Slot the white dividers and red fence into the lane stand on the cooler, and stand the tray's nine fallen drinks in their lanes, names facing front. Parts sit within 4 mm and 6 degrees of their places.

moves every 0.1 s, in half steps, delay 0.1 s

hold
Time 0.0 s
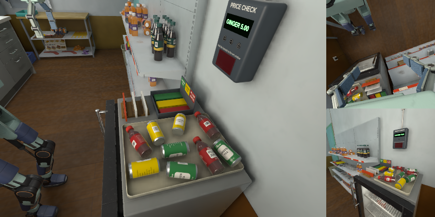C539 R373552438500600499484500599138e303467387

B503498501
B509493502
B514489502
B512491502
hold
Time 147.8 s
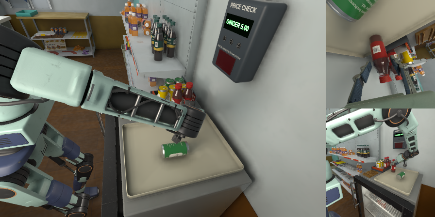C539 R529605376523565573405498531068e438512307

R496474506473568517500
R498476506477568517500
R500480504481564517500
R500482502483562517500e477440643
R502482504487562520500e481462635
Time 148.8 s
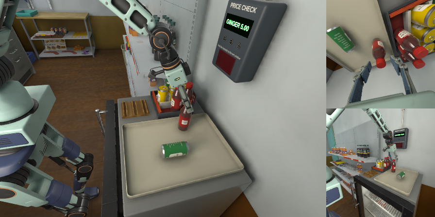C539 R529594377539592501501499600068e427485369

R502498502501566520500
R502500502503552516500
R502502500504534510500
R500502500502522504500
R500500500502512502500
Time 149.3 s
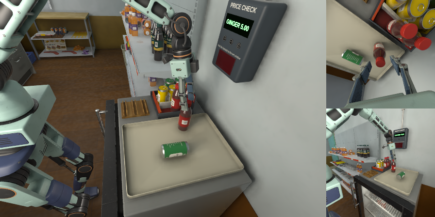C539 R530593377522597487548501588068e433493377

R500500500502506502500
hold
hold
hold
hold
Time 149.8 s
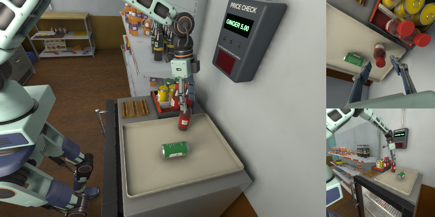C539 R529593377520597487551500586068e434494377

hold
hold
R500500500500500500460
R500500500500500500460
R500500500500500500460
R500500500500500500466
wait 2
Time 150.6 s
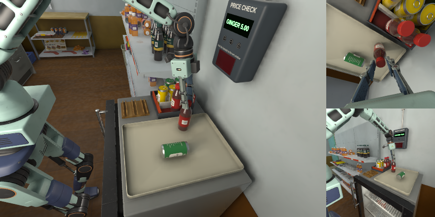C539 R529593377520597487551500586030e434494377

hold
hold
R498488502500498500500
R494466504500494500500
R481448513500480502500
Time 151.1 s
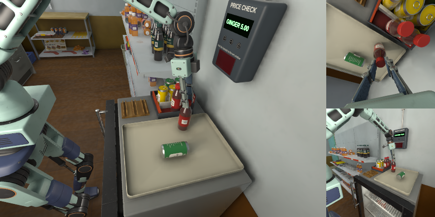C539 R529590377520597488550501587029e432492377

R463444525500462504500
R449448534502446504500
R440448542502434504500
R438454544502430504500
R440462548502428502500
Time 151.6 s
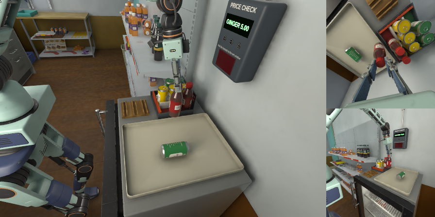C539 R515577387520598500499500600029e420480370

R448474548502428500500
R454486548502430496500
R470502541502444496500
R491516532500462498500
R503524520500476498500
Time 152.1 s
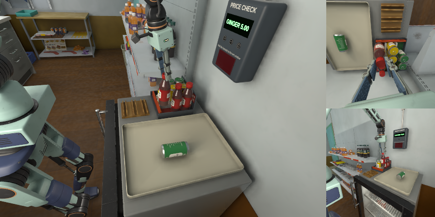C539 R505575399519597512446500584029e414476365

R508520508
R506512502
R506506502
R504502502500500500500
hold
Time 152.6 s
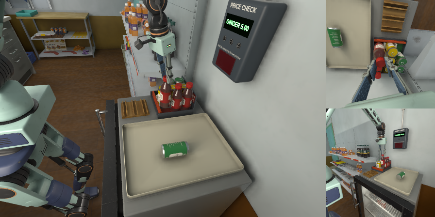C539 R507579400519597513442500582029e416478366

hold
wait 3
R506508500500498500500
R510520502
R508530502
R502530500
